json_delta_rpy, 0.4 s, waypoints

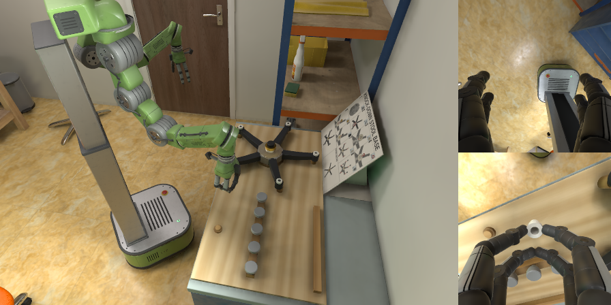R 282 -560 119, 0 -1 -100, 87 50 0, 18, tips 18 -16 146, 18 18 146, -18 6 142, -18 -6 142. L 427 274 142, 0 0 -100, 0 -100 0, 126, tips 18 74 147, 18 -74 147, -18 -74 147, -18 74 147. Base. Camera -41 -1202 991, 33 64 -70, 88 -48 -2

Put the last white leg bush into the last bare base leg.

{"right": {"position": {"x": 91.6, "y": 120.8, "z": 15.4}, "rotation": {"roll": 0.3, "pitch": 0.5, "yaw": 0.0}, "grip": 0.03, "thumb": {"thumb_x": 0.0, "thumb_y": 13.4, "thumb_z": -5.3}, "index": {"index_x": 0.0, "index_y": -19.2, "index_z": -7.3}, "middle": {"middle_x": 0.0, "middle_y": -6.6, "middle_z": -3.2}, "ring": {"ring_x": 0.0, "ring_y": 7.0, "ring_z": -3.1}}, "left": {"position": {"x": 0.3, "y": 0.8, "z": -0.3}, "rotation": {"roll": -0.1, "pitch": 0.0, "yaw": 0.0}, "index": {"index_x": 0.0, "index_y": -0.1, "index_z": 0.0}, "middle": {"middle_x": 0.0, "middle_y": -0.1, "middle_z": 0.0}}}
